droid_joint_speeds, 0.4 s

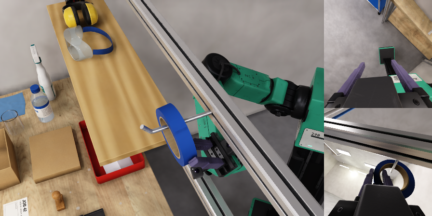R joints -30 123 28 101 -28 -71 105, 569 -328 223, 65 -30 70, -63 -73 27, 25. L joints 168 23 -134 70 153 -115 34, 387 197 105, 0 0 -100, 0 -100 0, 80. Torso joints 857. Camera 911 -218 686, -64 -30 -70, -39 92 -4

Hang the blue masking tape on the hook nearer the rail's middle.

[0.09, -0.13, -0.04, 0.17, -0.05, 0.01, -0.07, 0.43, 0.00, 0.00, 0.00, 0.00, 0.00, 0.00, 0.00, 0.00, 0.000]
